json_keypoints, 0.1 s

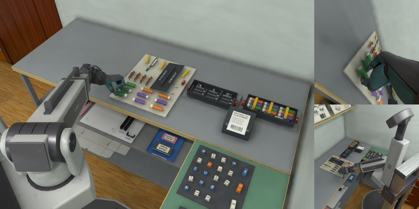R 492 364 30, 21 -45 -87, 91 43 0, 0, tips 15 34 121, 16 62 122, 7 33 80, -8 30 73, -17 30 63. Base. Camera 44 -566 1030, 40 55 -73, 80 -60 -2
{"arm": {"points": [466.8, 418.2, 133.9, 483.0, 360.2, 29.7, 501.1, 368.7, 29.6], "thumb": [15.0, 34.4, 121.5], "index": [15.7, 62.2, 122.2], "middle": [6.6, 33.1, 79.7], "ring": [-8.5, 29.9, 72.6], "little": [-16.8, 30.1, 63.3]}, "base": [0.0, 0.0, 0.000]}

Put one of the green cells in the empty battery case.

{"arm": {"points": [473.7, 418.3, 156.3, 488.7, 359.5, 52.2, 506.8, 368.0, 51.9], "thumb": [16.8, 46.3, 117.9], "index": [17.7, 49.3, 119.2], "middle": [6.6, 32.2, 75.7], "ring": [-8.5, 28.9, 68.6], "little": [-15.9, 30.0, 60.8]}, "base": [-0.2, -0.1, 0.000]}
